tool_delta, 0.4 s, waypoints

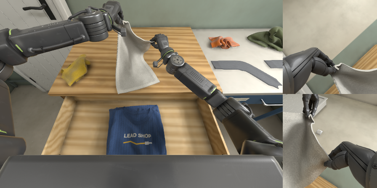R 59 346 561, -43 46 78, -8 -88 47, 0, tips 14 31 106, 19 42 105, 2 39 106, -11 38 102, -24 39 92. L -91 228 535, 13 72 68, -15 69 -70, 2, tips 14 -29 106, 18 -45 106, 3 -44 106, -11 -39 103, -23 -40 92. Base. Head 0 57. Camera 638, 0 84 54, 100 0 0

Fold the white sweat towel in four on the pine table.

R496510499485518475501t501516495i498492496m501496498r500501500l500501500 L501501484498504504498t500484494i499509497m500505497r500499500 B500500500
